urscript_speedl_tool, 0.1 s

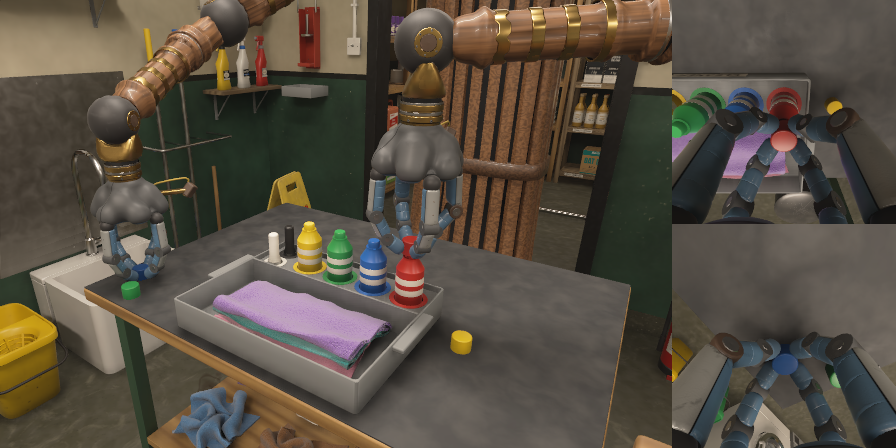R -378 408 796, 0 100 0, -36 0 -93, 22, tips 0 -19 178, 21 2 178, 0 23 179, -21 0 178. L 116 284 641, 0 100 0, 98 0 18, 22, tips 0 20 178, 21 0 178, 0 -21 178, -21 0 178. Base. Camera 428, 0 37 93, 100 0 0

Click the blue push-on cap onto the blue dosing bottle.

speedl(in_tool([0.000, 0.000, 0.000, 0.00, 0.00, 0.00]), a=5) # right
rq_move(245) # right
set_thumb([0.000, 0.000, 0.000]) # right
set_index([0.000, 0.000, 0.000]) # right
set_middle([0.000, 0.000, 0.000]) # right
set_ring([0.000, 0.000, 0.000]) # right
speedl(in_tool([-0.001, 0.001, 0.013, 0.00, 0.00, 0.00]), a=5) # left
rq_move(246) # left
set_thumb([0.000, 0.000, 0.000]) # left
set_index([0.000, 0.000, 0.000]) # left
set_middle([0.000, 0.000, 0.000]) # left
set_ring([0.000, 0.000, 0.000]) # left
set_base([0.000, 0.000, 0.00])
